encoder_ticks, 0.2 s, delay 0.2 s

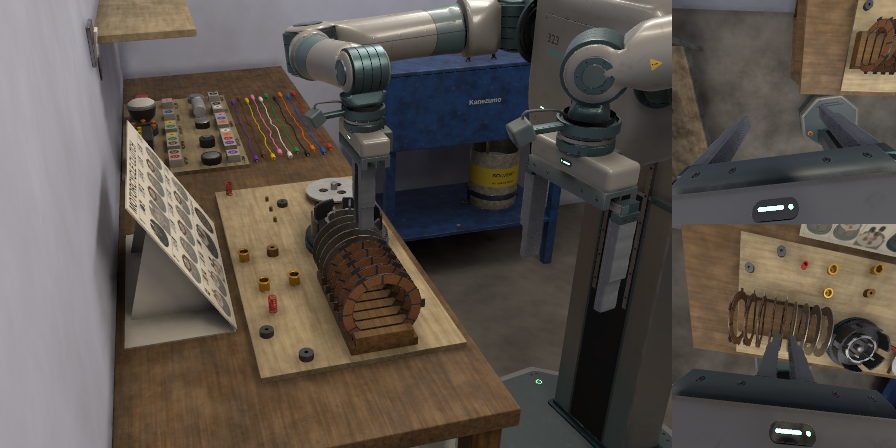R joints 85 18 -81 106 -93 98 96, 539 -5 990, 0 0 -100, -15 -99 0, 16. L joints -26 121 27 124 112 -73 45, 455 392 1080, 0 0 -100, 0 -100 0, 128. Torso joints 717. Base. Camera 1021 976 1552, -36 -81 -46, -91 41 -2
3017,2248,1127,3248,995,3168,3137,16,1748,3423,2359,3461,3320,1219,2563,128,717,0,0,2048

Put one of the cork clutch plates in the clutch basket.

3006,2240,1119,3242,976,3158,3154,16,1748,3423,2360,3462,3320,1219,2563,128,717,0,0,2048
